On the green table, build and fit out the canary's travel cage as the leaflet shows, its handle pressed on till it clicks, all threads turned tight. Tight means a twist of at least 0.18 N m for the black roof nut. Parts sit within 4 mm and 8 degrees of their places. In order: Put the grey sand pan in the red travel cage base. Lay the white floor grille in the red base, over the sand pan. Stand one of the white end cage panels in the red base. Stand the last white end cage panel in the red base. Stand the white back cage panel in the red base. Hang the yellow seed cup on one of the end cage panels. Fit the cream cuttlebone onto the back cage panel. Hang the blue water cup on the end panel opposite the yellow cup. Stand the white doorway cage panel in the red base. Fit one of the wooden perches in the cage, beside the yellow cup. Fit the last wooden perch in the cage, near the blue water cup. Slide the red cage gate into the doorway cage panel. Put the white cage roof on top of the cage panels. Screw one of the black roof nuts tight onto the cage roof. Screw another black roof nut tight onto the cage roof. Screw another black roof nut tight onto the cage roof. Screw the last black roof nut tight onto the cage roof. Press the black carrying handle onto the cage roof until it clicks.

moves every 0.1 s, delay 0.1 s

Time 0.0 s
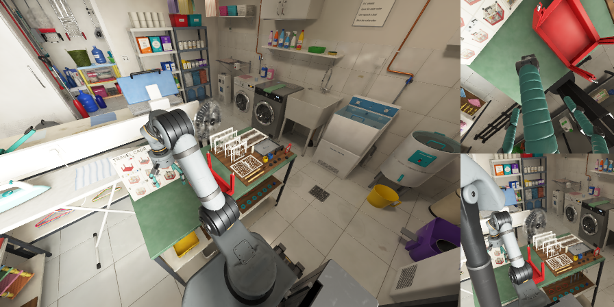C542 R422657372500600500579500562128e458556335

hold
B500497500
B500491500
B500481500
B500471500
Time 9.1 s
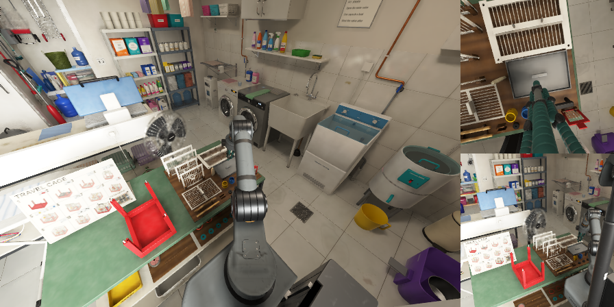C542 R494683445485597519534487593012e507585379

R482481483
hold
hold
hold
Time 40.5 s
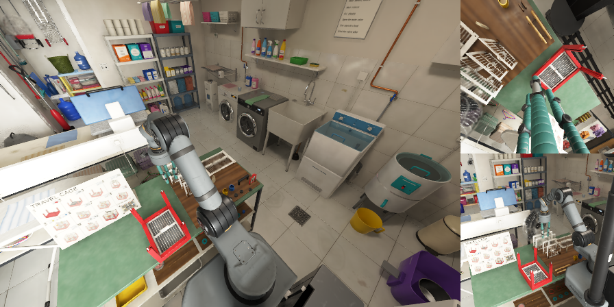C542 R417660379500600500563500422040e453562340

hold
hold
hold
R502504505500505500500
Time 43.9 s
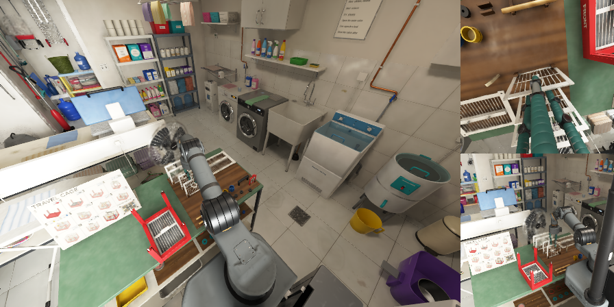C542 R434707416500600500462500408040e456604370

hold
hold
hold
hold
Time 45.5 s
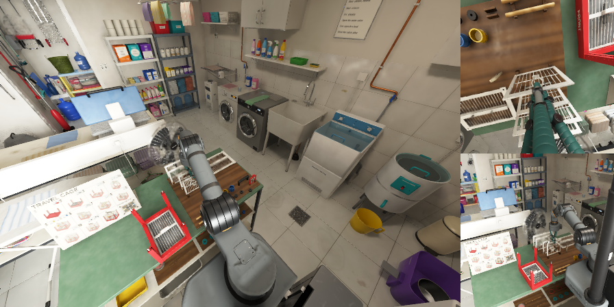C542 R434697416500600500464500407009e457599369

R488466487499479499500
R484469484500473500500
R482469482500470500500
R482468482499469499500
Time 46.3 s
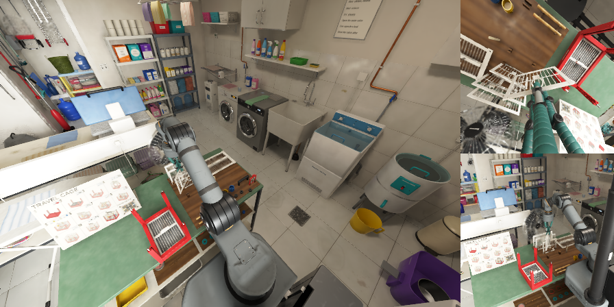C542 R420669403500600500543500410009e453579357

R481480482500468500500
R481484483500468500500
R481486483499469500500
R482487483499469500500
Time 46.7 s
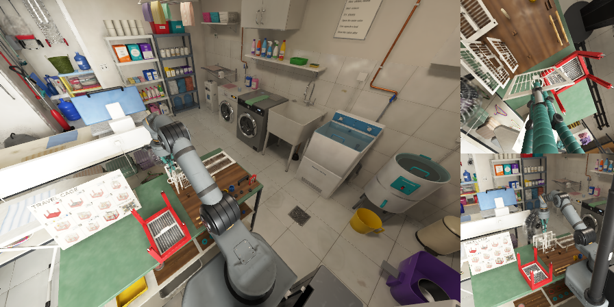C542 R412660395500600501580500441009e450575351

R482487482500468500500
R481486482500468500500
R481486482500468500500
R481487483499468500500
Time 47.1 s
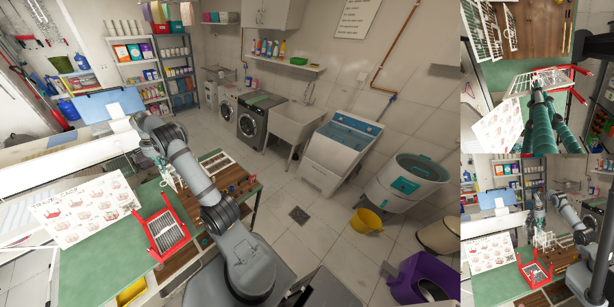C542 R403654388500600500599500485009e446574347

R481487483499468500500
R482491482500468500500
R482495482500468500500
R482498482500468500500
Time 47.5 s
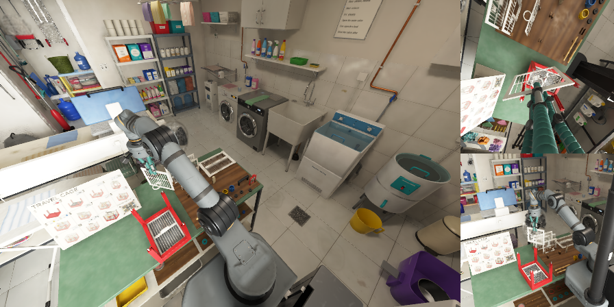C542 R396650380500600500594500533009e441574343

R481500483500469500500
R481501483500469500500
R481500483499469500500
R482500483500469500500
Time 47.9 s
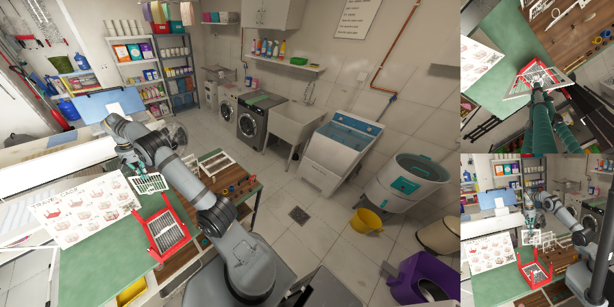C542 R387650372500600500569500573009e436576339

R484502485500472500500
R487503487500479501500
R492505493500486501500
R497504496500492500500
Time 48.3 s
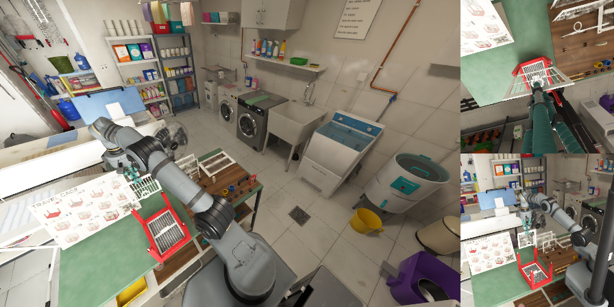C542 R381651366500600500538500592009e431579335

R499502498500496500500
R499501499
hold
hold
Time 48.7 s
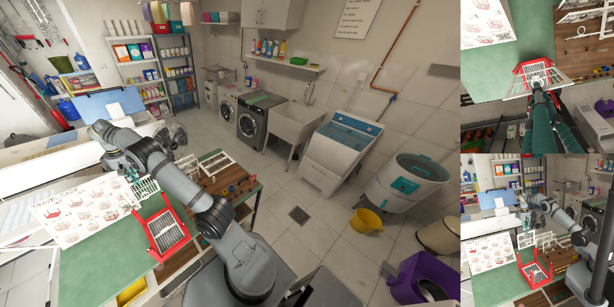C542 R380652366500600500532500595009e431579335

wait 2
R498507499
R497515498
R497519499500499500500
R499517500
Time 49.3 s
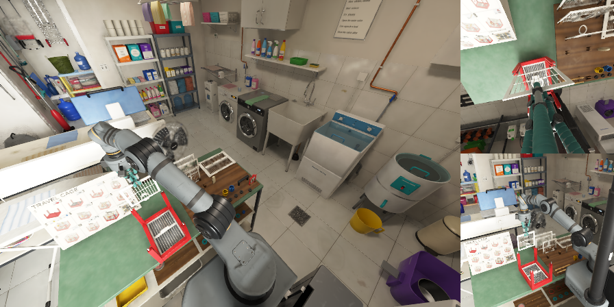C542 R379655365500600500533500594009e430580335

R500512500
R500506500
R500502500
hold
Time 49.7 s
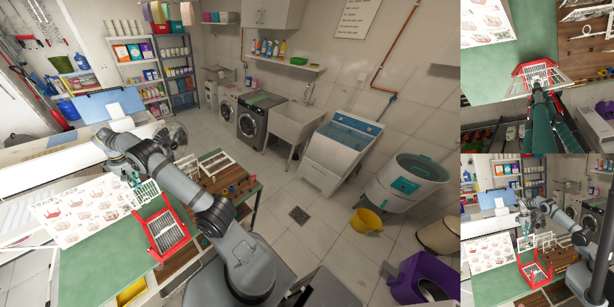C542 R379661365500600500532500595009e430582335

hold
hold
hold
R500502500
R500505500500501500500
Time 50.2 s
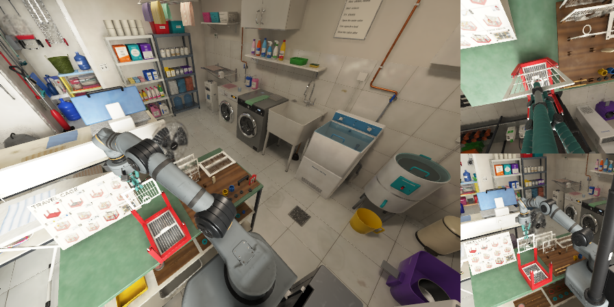C542 R379661365500600500532500595009e430582335

R500508500
R500508500
R500506500
R500503500
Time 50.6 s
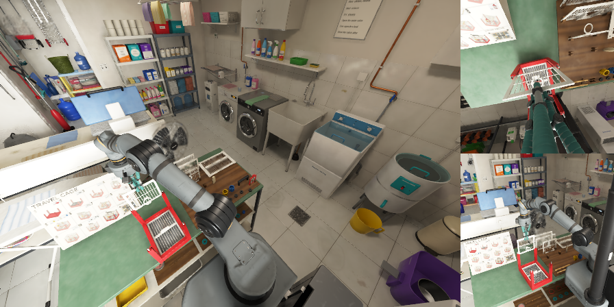C542 R379665365500600500533500594009e430582336

hold
R500501500
hold
hold
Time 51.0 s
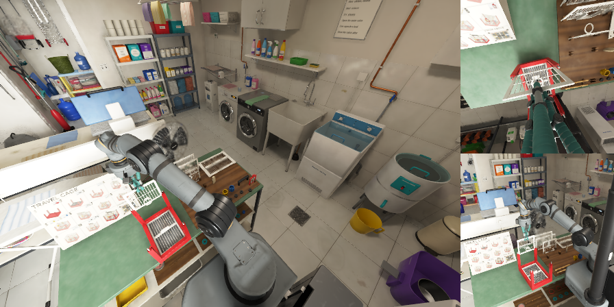C542 R379665365500600500533500594009e430583336

hold
R500507500
R500516500
R500528500
R500535500e499518506
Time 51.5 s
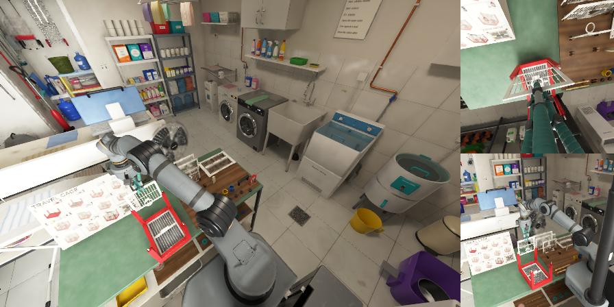C542 R379669365500600500533500595008e429584336

R500540500e498521506
R500540500
R500539500
R500537500
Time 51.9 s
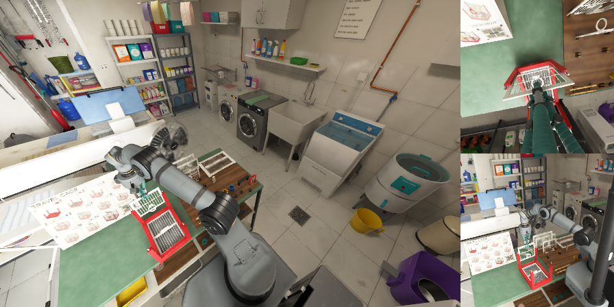C542 R379685365500600500533500594008e428592338

R500530500
R500521500
R500511500
R500506500
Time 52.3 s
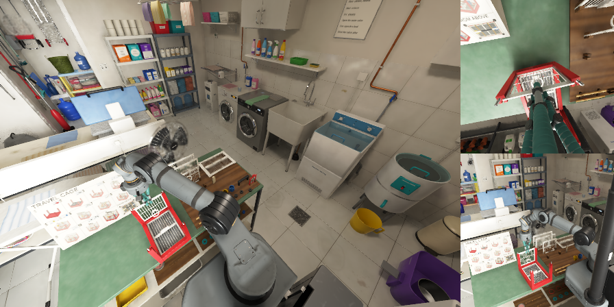C542 R379699365500600500533500595008e426600339

hold
hold
R500503500499500500531
hold
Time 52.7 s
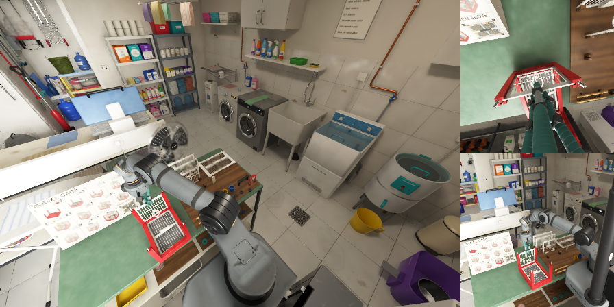C542 R379700365500600500533500595008e425601339

R500503500500500500500
hold
hold
hold
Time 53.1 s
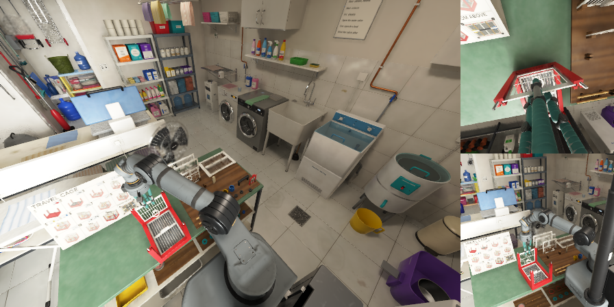C542 R379700365500600500532500595031e426601339

hold
hold
hold
hold
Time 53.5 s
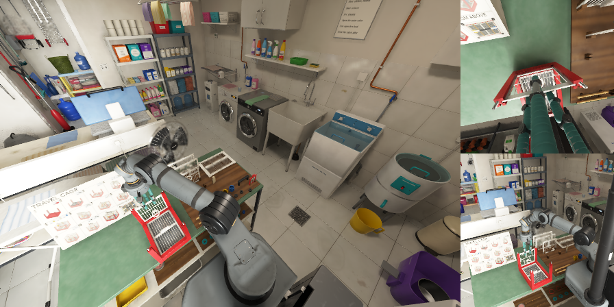C542 R379700365500600500532500595040e426601339

R500492500
R500483500
R501470501
R503463504500498500500
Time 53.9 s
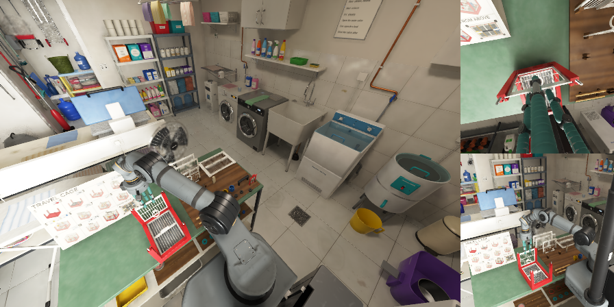C542 R379695365500600500533500595040e427598339

R509468513501494500500
R516480522502490500500
R523490533503486501500
R529496541503483502500
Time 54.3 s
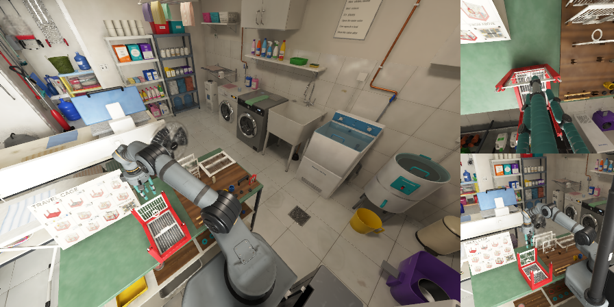C542 R384683372498600503522498598040e431590341

R531499543504481502500
R530500544505480502500
R530504543505481501500
R530508543505482501500
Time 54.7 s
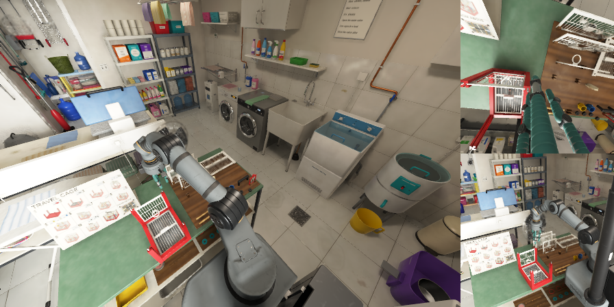C542 R397683391494599508493492599040e442586350

R529512543505482501500
R530514542505482501500
R529515542505482500500
R528515541506482500500
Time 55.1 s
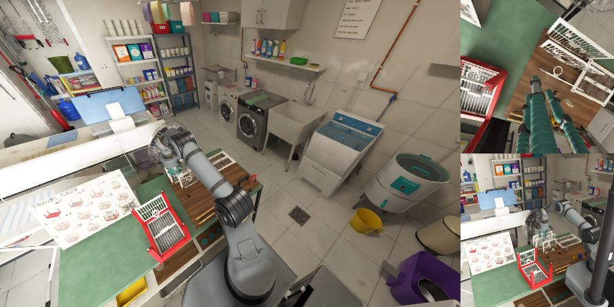C542 R410688409490599513467485593040e452589360

R527515539506483500500
R524513535506485500500
R518510527504488500500
R512506517503492500500
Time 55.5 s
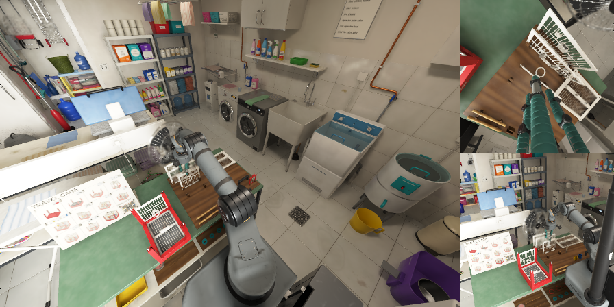C542 R421695425487598518445478581040e461596368

R506503509502496500500
R503502505
hold
hold
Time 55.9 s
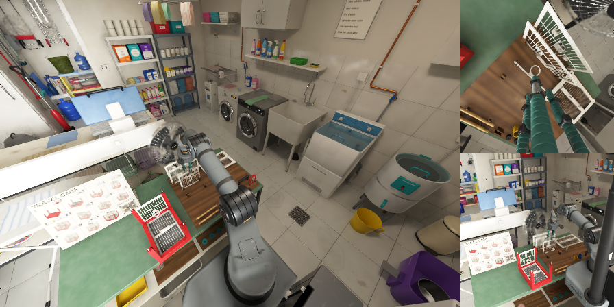C542 R424696429486597519441477577040e464599371

hold
hold
R498505501
R497511503
R496519505
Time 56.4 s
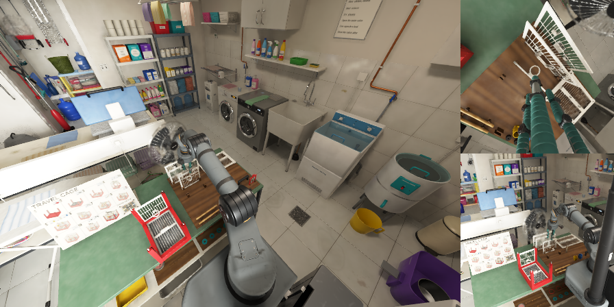C542 R423697430486597519441476577040e463600371

R495522506501500501500
R496519504
R498513503
R498507502
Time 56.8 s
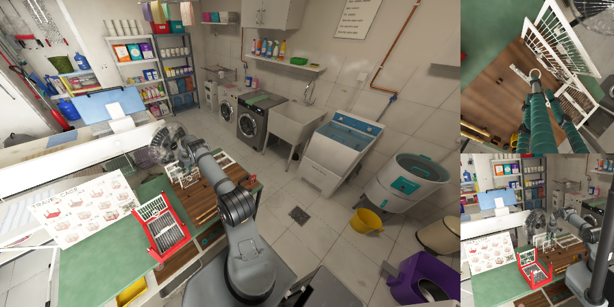C542 R422705431485597519441476577040e462608372

R499504501
R499502501
hold
hold
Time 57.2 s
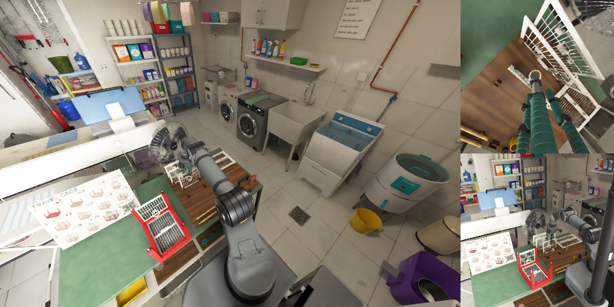C542 R421707432485597519441476577040e461611372

hold
R500500500500500500460
hold
hold
hold
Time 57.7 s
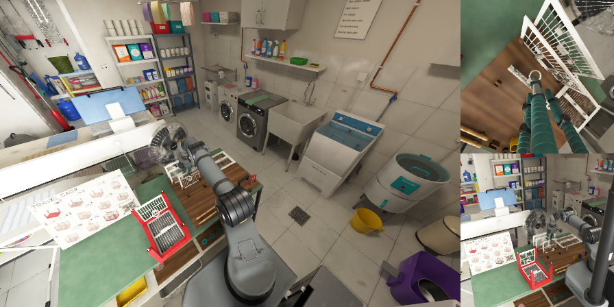C542 R421707432485597519441475577031e461611372

hold
hold
hold
hold
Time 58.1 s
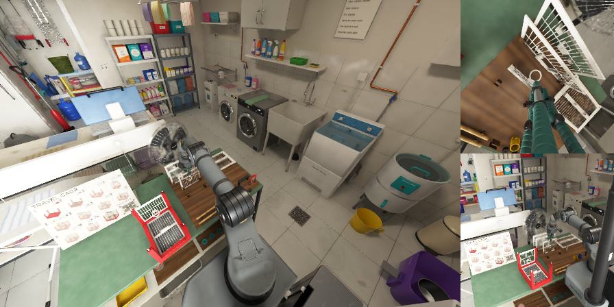C542 R422707432485597519441476577014e461611372

hold
hold
hold
R497499504502500501500
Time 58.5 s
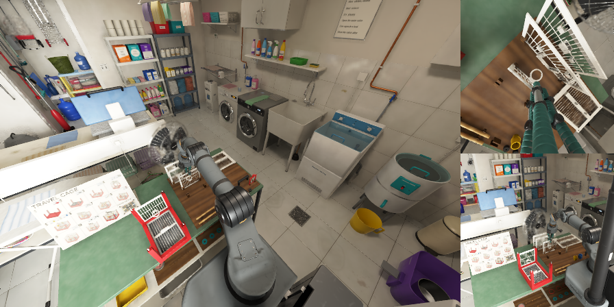C542 R422708431486597518441477577012e461612372

hold
hold
R498491504
R498480504
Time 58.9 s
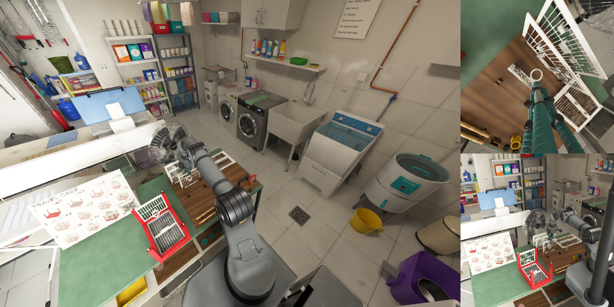C542 R422708431486598517441478577012e460612372

R497463504
R497451503
R497445499
R501448488499500500500
